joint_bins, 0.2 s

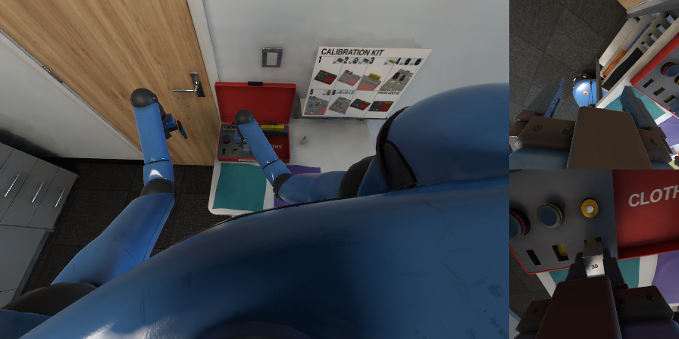R joints -7 17 84 0 -101 31, 535 -159 87, 0 -1 -100, -40 -91 1, 30. L joints -7 36 74 0 -110 7, 632 148 206, 0 0 -100, 0 -100 0, 94. Torso joints 762. Base. Head -22 66. Camera 86 -22 864, 38 -15 -91, -37 -93 0

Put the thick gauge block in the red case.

127 128 123 128 133 129 58 128 128 128 128 128 128 255 128 128 128 128 128 128
